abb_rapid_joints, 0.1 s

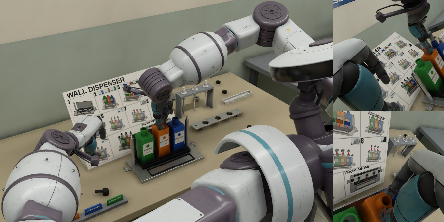R joints 147 1 -104 103 85 -103 146, 632 175 961, 6 1 -100, 67 -74 3, 8, tips 22 37 153, 24 74 155, 9 56 79. L joints 100 114 -70 128 150 -27 -60, 535 438 1013, 40 -31 -86, -68 53 -50, 25, tips 22 -27 153, 22 -89 155, 9 -54 93. Torso joints 318. Base. Camera -361 625 1671, 77 -36 -52, -44 -90 -2
T_ROB_R: MoveAbsJ [146.7,0.8,-103.8,102.9,85.3,-103.4,145.9], vmax, fine, tool0;
T_ROB_R: g_MoveTo 7.6;
T_ROB_R: Set_thumb [21.9,37.0,152.6];
T_ROB_R: Set_index [23.8,74.2,154.7];
T_ROB_R: Set_middle [8.7,55.8,78.5];
T_ROB_L: MoveAbsJ [99.8,114.0,-69.7,127.5,149.8,-26.7,-59.9], vmax, fine, tool0;
T_ROB_L: g_MoveTo 24.6;
T_ROB_L: Set_thumb [21.7,-26.9,153.0];
T_ROB_L: Set_index [22.1,-89.5,154.6];
T_ROB_L: Set_middle [8.8,-54.2,92.8];
Set_torso [317.9];
Set_base [0.0,0.0,0.0];

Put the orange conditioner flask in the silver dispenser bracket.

T_ROB_R: MoveAbsJ [146.3,0.8,-104.0,102.9,85.1,-103.3,146.2], vmax, fine, tool0;
T_ROB_R: g_MoveTo 0.0;
T_ROB_R: Set_thumb [23.5,49.8,149.5];
T_ROB_R: Set_index [25.8,62.2,151.1];
T_ROB_R: Set_middle [8.7,55.7,79.1];
T_ROB_L: g_MoveTo 25.1;
T_ROB_L: Set_thumb [21.8,-26.8,153.1];
T_ROB_L: Set_index [22.1,-89.3,154.6];
T_ROB_L: Set_middle [8.8,-54.7,92.5];
Set_base [0.0,0.1,0.0];
